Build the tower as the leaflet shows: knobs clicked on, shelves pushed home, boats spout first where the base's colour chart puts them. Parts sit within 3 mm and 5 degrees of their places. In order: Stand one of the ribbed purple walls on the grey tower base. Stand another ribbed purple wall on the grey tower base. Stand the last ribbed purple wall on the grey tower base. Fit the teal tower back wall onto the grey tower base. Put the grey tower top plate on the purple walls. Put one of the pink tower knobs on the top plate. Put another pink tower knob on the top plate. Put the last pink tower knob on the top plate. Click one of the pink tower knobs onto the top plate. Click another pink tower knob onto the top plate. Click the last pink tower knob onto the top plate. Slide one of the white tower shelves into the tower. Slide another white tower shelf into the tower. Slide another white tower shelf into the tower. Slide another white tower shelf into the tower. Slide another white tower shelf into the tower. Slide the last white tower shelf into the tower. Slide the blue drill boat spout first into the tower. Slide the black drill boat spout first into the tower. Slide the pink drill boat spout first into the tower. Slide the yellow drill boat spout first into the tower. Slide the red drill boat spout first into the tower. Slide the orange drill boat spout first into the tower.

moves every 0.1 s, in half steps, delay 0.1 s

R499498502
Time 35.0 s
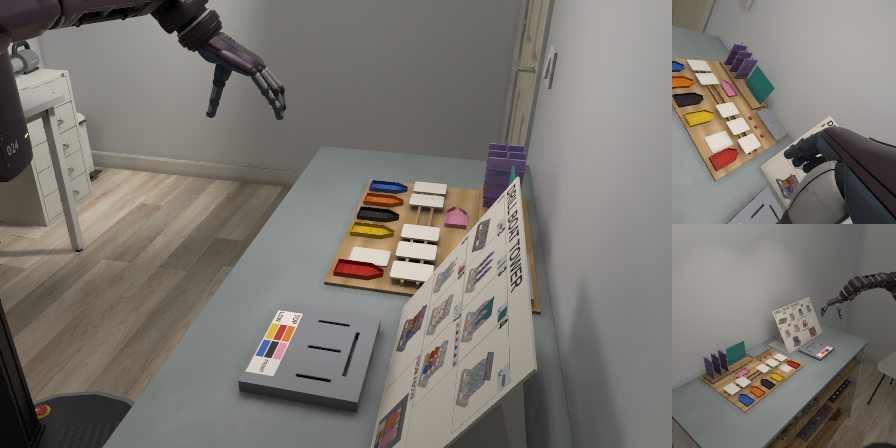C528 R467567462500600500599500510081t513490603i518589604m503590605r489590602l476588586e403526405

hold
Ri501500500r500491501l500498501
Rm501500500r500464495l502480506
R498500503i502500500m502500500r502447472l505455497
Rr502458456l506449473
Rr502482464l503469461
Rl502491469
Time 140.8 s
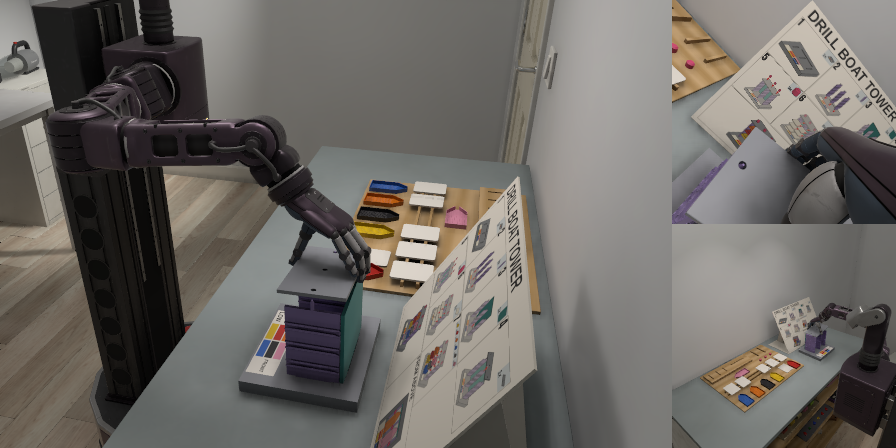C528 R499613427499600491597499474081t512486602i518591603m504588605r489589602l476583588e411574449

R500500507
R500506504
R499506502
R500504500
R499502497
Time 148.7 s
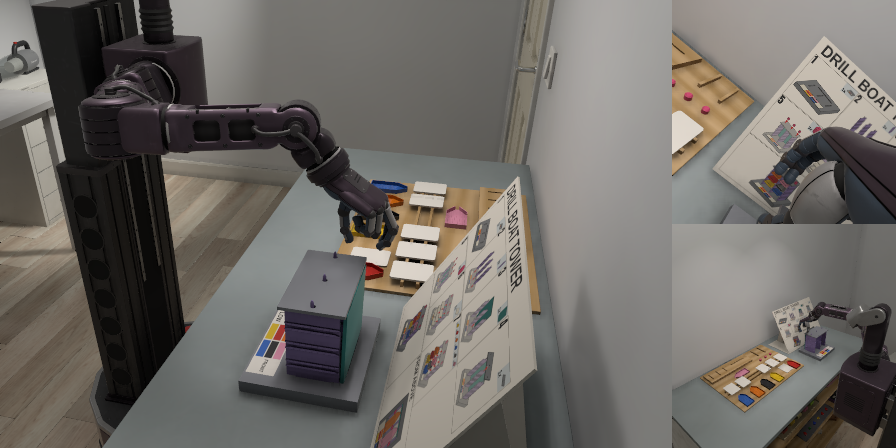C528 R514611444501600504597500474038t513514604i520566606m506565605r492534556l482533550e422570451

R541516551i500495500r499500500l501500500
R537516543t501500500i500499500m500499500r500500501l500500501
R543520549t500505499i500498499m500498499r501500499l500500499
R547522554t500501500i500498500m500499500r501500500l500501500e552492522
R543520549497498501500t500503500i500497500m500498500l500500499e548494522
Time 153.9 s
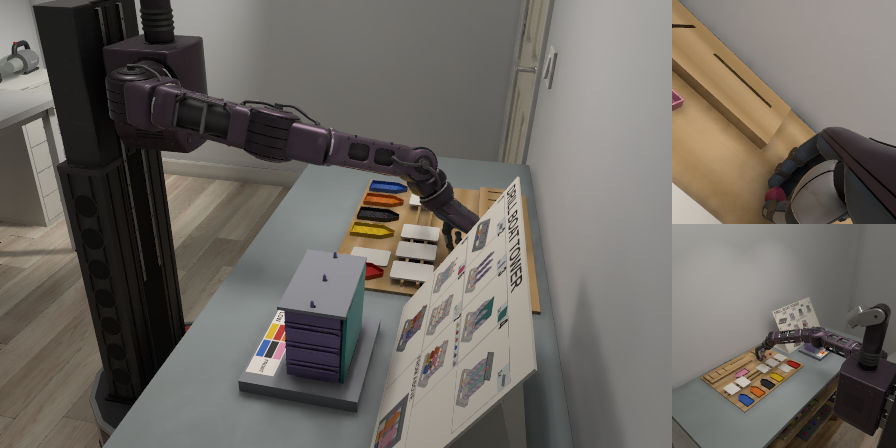C528 R562646495500600500597500478010t513526605i520548605m505549605r492534551l482533546e473587492

R494478494
R486458484
R470440461t500507498r500501499l500501499e471454445
R455436442t500506498e455448432
R445436429t500507498
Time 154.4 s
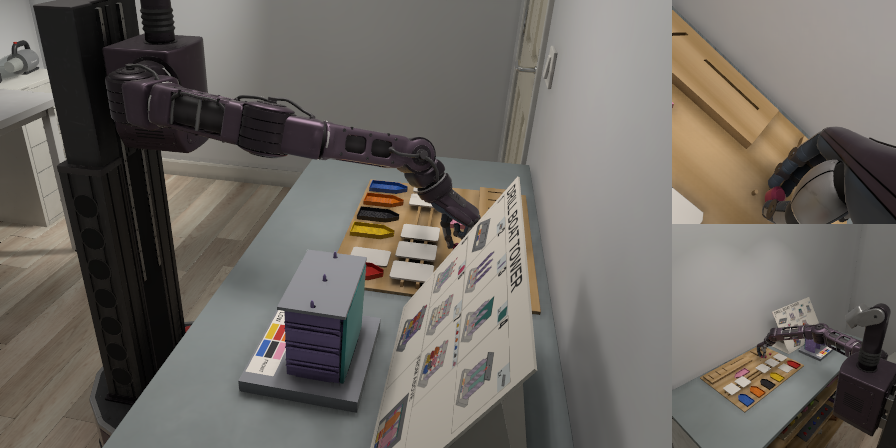C528 R559639491500600500597500478009t513527605i520548605m505549605r492534550l482533545e470581486

R439440428m500496499r499501499
R440446429t501508498i500496499l500501499
R445454433t501509497m500495498r500501498
R455466447t501507498i500497499l500501499
R463472457t500505498i499498499m500496498
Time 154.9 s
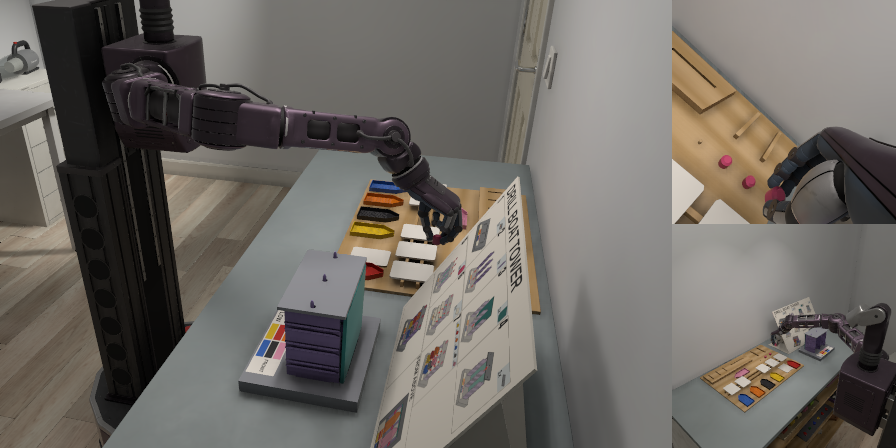C528 R545625472500600500597500478009t513527604i520548606m506549606r491535549l482535544e455572468

R459472452r500500501e458482472
R449468441l500499501e447482468
R440464429
R437464422
R444470431
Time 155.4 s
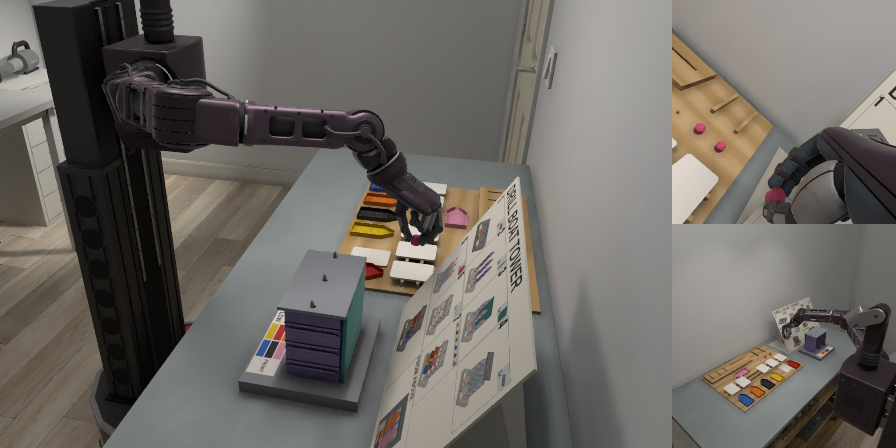C528 R533617456500600500597500478009t512526604i520548605m506549605r492535549l482534544e443569460

R452476445
R461478453
R460480450
R450478437
R439476423
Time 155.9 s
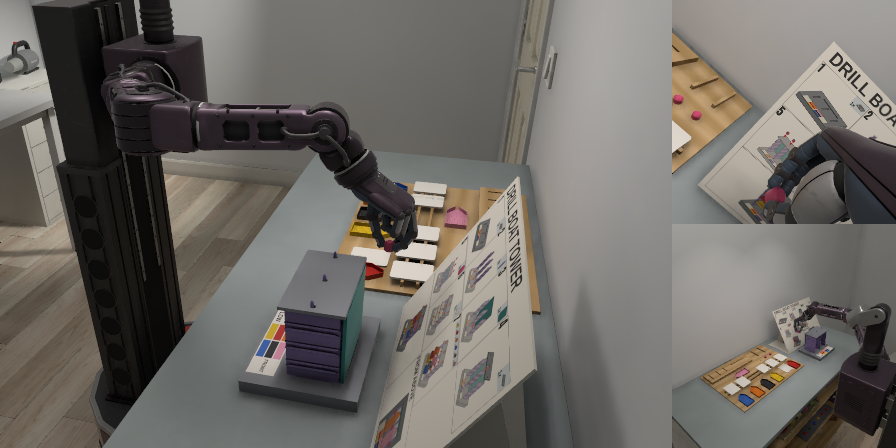C528 R521611440500600500597500478009t512526604i520548605m506549605r492535549l481534544e431569454

R432476416
R431480418e464498490
R440486429
R451494442t501507499l501500500
R456502452t501508498
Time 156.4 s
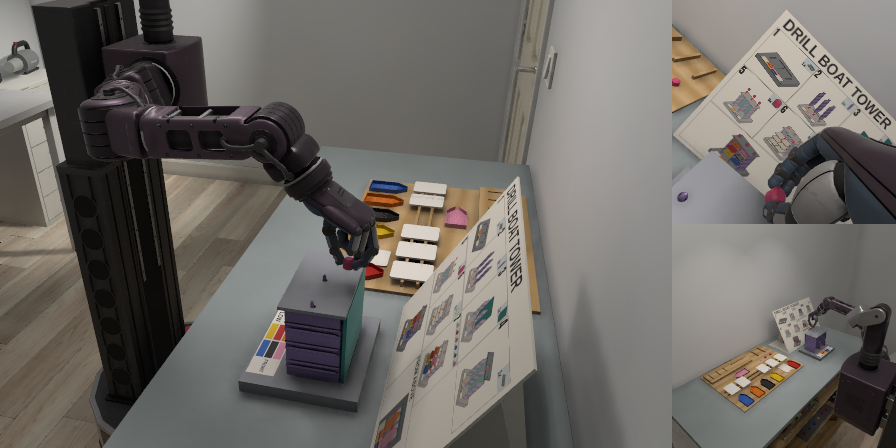C528 R504606419500600500597500478009t512526604i520548605m506549605r492535549l481534544e422570451

R458506458
R460508462r500500499l500500499
R465510469i500497499
R478506482
hold
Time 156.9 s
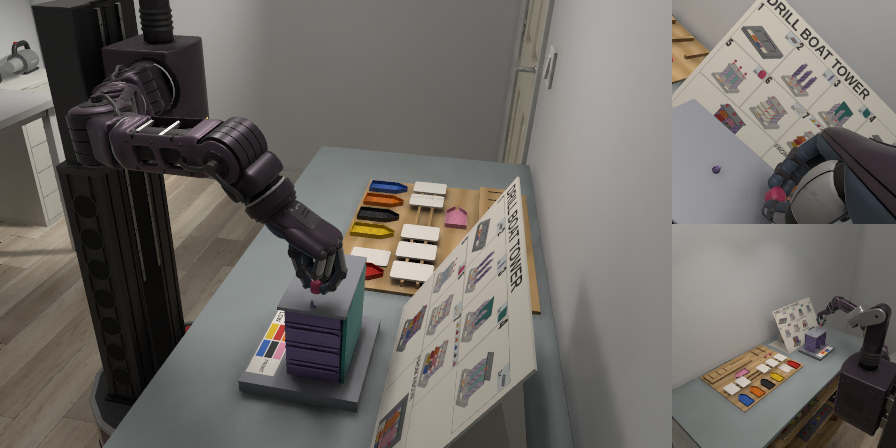C528 R494608408500600500597500478009t513527604i520548605m506549605r492535548l482534544e418572450

hold
R500498504t501505499i499498499
hold
R500502504500502500500r500500501l500500501
R502506504501502498500m499496499
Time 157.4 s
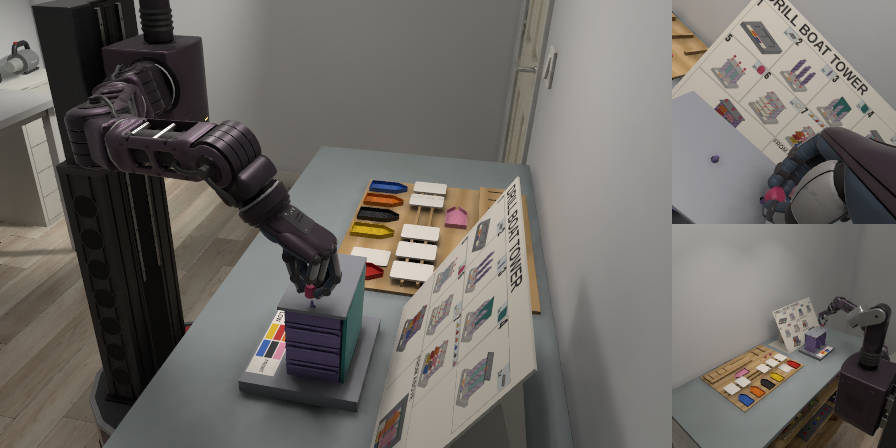C528 R493608407500600500597500478009t513526604i520548605m506549605r492535548l482534544e418572450

R501508503
R499508502
R498510503
R500510504
R501508503
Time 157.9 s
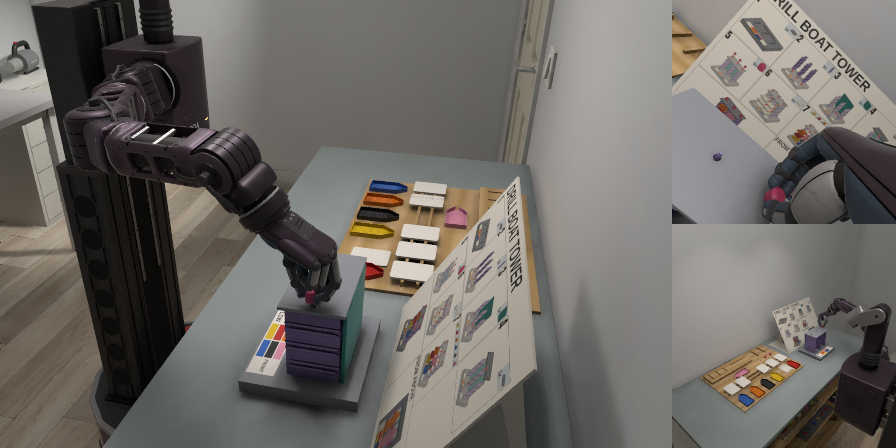C528 R493610407501600500597499477009t513526604i520548605m505549606r492535549l482534544e417573450

hold
hold
hold
Rt500504499i500499500m500498499
Rt500501500m500499500
Rt500499500i500501500m500501500
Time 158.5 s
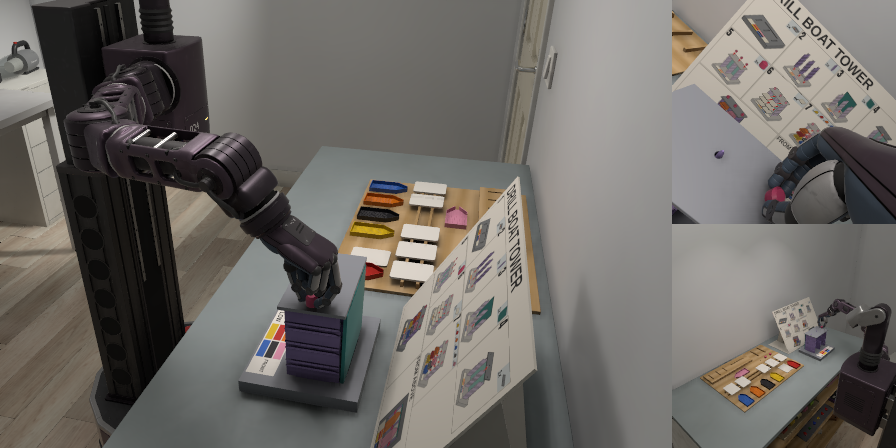C528 R494611407501600501597499477010t513526604i520548605m505549606r492535549l482534544e417574450

Rt500496500i500503500m500503500
Rt500495500i500507500m500507500
Rt500495500i500508500m500508500r500499502l500499502
Rt500498500r500499504l500499503
Rm500502499
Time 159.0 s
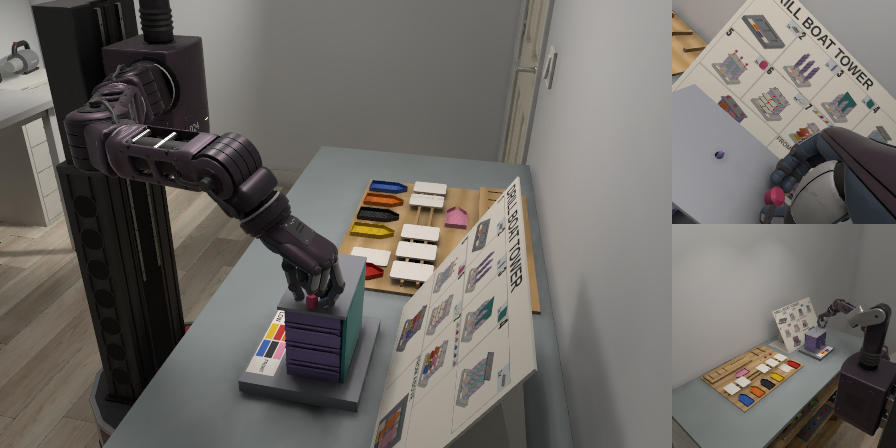C528 R494611407501600501597499477021t513521605i520555605m505556606r492535550l482534545e417574450

R500494504r500500503l500500502
R506476513
R514462523t500498500i500502500m500502500r500500502l501500502
R526466534
R535480542
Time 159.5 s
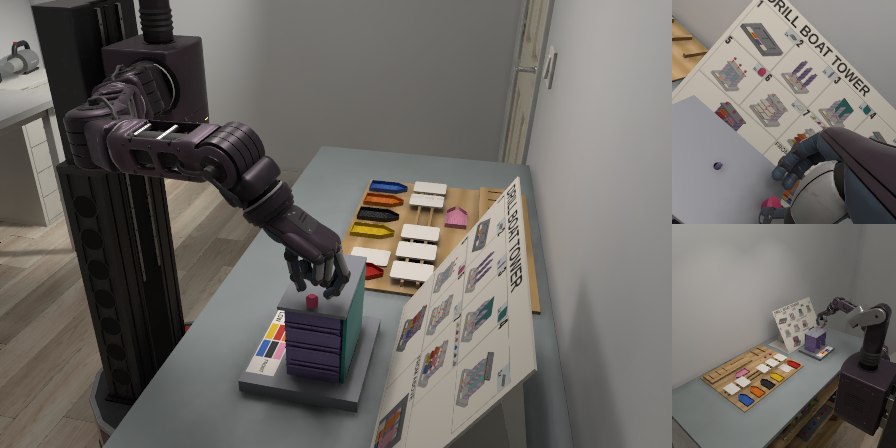C528 R495607409501600500597499477025t513520604i520558605m505558605r492534554l482533548e418572450

R541492551
R546498559e518488504
R558506570
R560508574
R551512566
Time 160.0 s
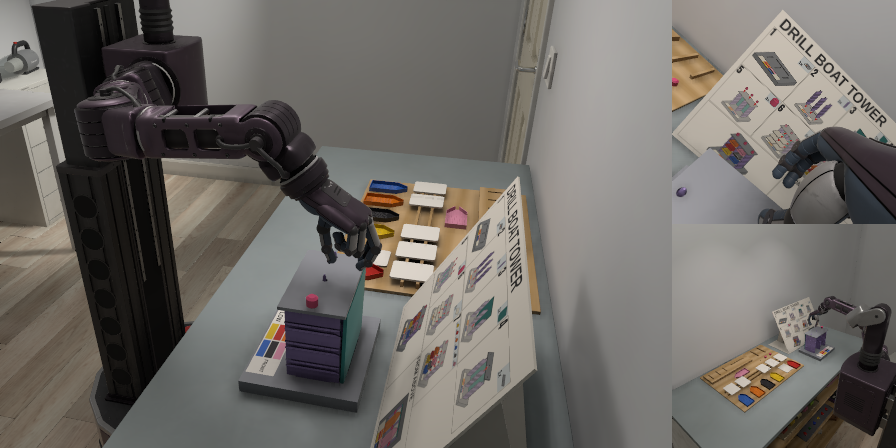C528 R506605422501600500597499477028t513519604i520559605m505560605r492534555l482533549e422570451

R540510553
R540512553
R547516561
R552522572
R552526572e543494517
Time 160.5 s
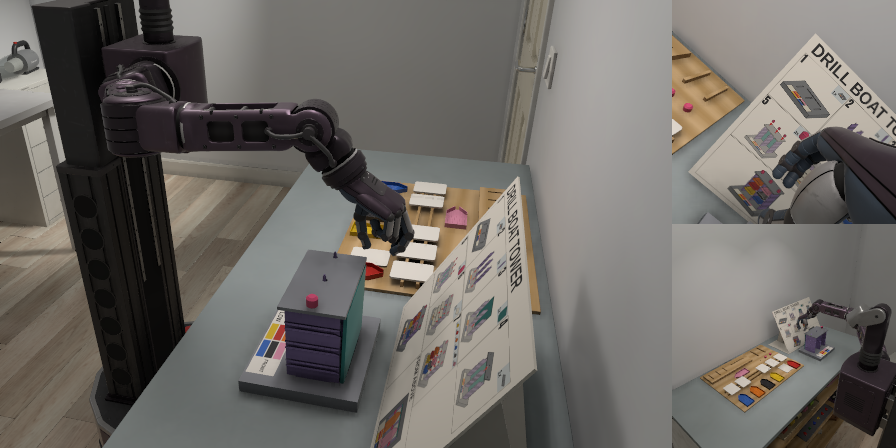C528 R519609438500600500597500477028t513519604i520559605m505560605r492534555l482533549e430569454

R541524560
R532520548
R537528551
R549536562
R557544572499500502500
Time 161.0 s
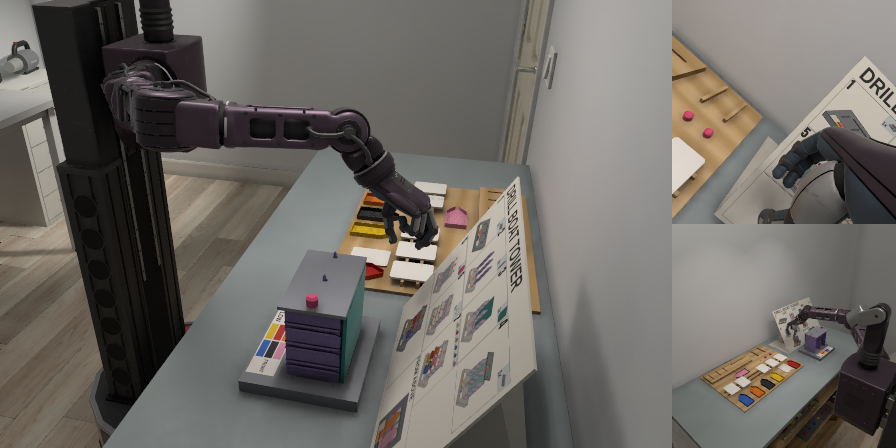C528 R530616453501600501597500477028t513519604i520559605m505560605r492534555l482533549e440569458

R558546570
R549540558
R538532545
R537530543
R544534548e548518544
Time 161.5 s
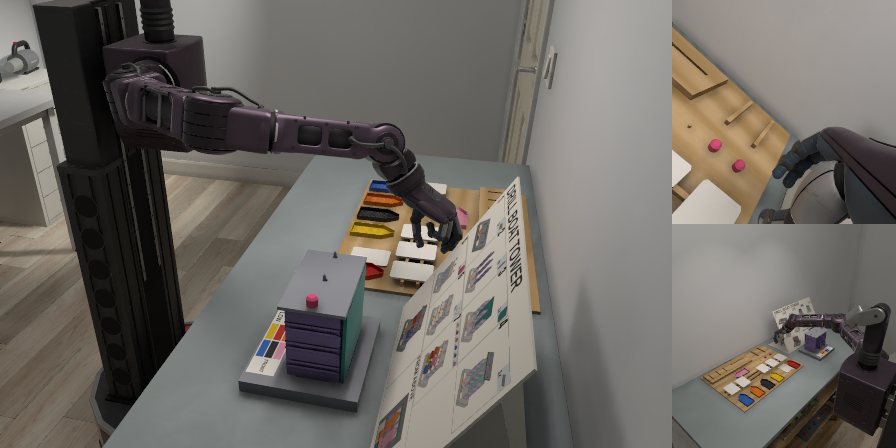C528 R544627468499600500597501477028t513519604i520559605m505560605r492534555l482533549e454574467

R554544557e556526558
R559546561e561530570
R550540552
R534526537498500499500
R515512518
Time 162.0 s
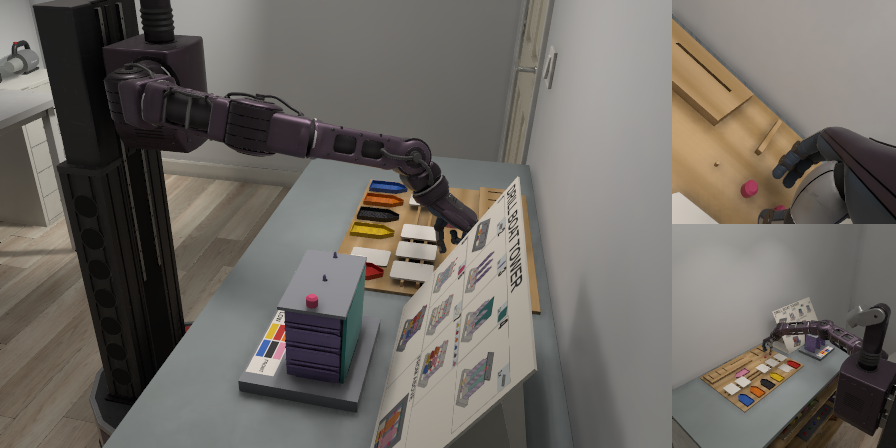C528 R557638482499600500597501477028t513519604i520559605m505560605r492534555l482533549e468580483

R503502507
hold
hold
R499512502
R499526502
